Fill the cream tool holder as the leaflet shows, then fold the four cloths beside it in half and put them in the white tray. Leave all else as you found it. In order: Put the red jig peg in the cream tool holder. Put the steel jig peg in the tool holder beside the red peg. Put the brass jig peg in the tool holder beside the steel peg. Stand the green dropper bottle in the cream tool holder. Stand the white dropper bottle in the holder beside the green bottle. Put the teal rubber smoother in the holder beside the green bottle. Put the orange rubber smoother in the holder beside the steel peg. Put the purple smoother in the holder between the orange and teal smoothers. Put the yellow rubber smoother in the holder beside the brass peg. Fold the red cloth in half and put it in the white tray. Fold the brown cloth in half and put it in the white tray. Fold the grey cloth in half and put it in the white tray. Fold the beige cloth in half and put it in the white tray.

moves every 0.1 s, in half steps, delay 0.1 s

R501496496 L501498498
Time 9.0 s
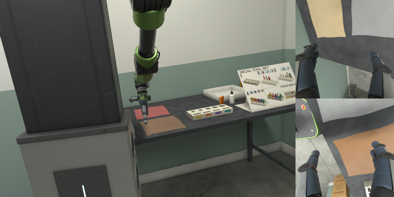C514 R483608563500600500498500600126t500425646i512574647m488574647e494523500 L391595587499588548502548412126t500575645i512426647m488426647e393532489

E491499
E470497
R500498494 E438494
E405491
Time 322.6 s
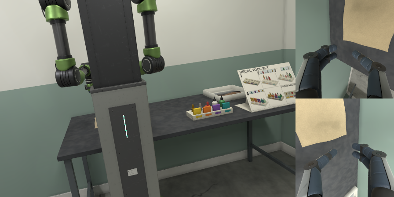C514 R442585644488581558483441579037t500472645i512526647m488526647e503531561 L392585633488581557517558421038t500528645i512473647m488473647e394531529

hold
hold
hold
hold
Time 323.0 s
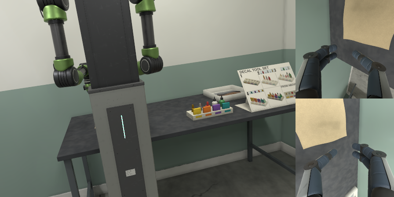C514 R441585644488581558483441579037t500472645i512526647m488526647e501531560 L390585633488581557517558421038t500528645i512473647m488473647e392531529

hold
hold
R500502498 L500502498
R500512498e500514500 L500512498e500514500
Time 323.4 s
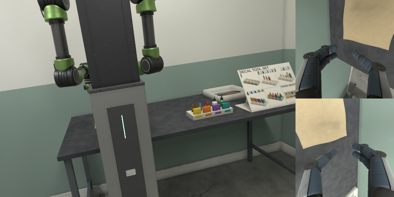C514 R441585644487581558483441579037t500472645i512526647m488526647e502531561 L391585633488581557517558421038t500528645i512473647m488473647e392531529

R502530498e500532500 L502528498e500532500
R502546498e500548500 L502546498e500548500
R502554498e500554500 L502554498e500554500
R500552498e500554500 L500552500e500554500
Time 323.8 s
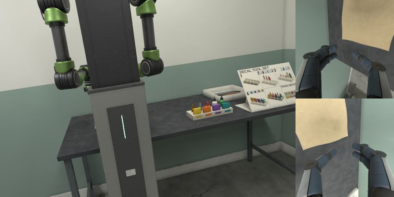C514 R441590644487581558483441579037t500472645i512526647m488526647e501535561 L390590633488581557517558421038t500528645i512473647m488473647e392535529

R500540498e500544500 L500540500e500544500
hold
hold
hold
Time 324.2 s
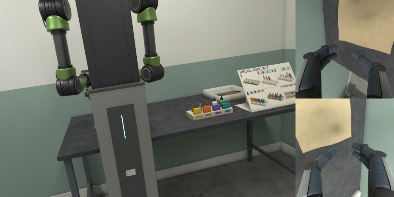C514 R441597644487581558483441579037t500472645i512526647m488526647e501543561 L390597633488581557517558421038t500528645i512473647m488473647e392543529

hold
hold
R502502500
R500510502494500499500 L500508500494500499500
R499518506487500496500 L500518502487500496500
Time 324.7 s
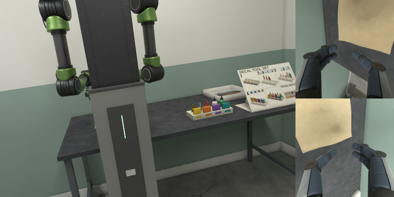C514 R441598644487581558483441579037t500472645i512526647m488526647e501543561 L390597633488581557517558421038t500528645i512473647m488473647e392543529

R498530511479498493500 L499532506479498495500
R498538514472498493500 L500542510472498493500
R499548516466498492500 L500548512466498492500
R499552518462498492500 L500552514462498492500
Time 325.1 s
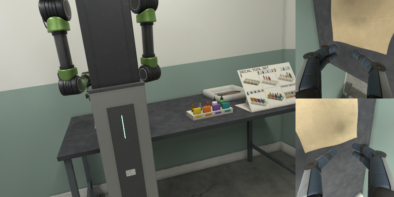C514 R441603646490588546480452586037t500472645i512526647m488526647e497543566 L390603634490588546520547414038t500528645i512473647m488473647e392543536

R499554518462498492500 L500554514462498492500
R499554518462496492500 L500554514462496490500
R497554517462496490500 L498554512462496490500
R497556517462498490500 L498556512462496490500
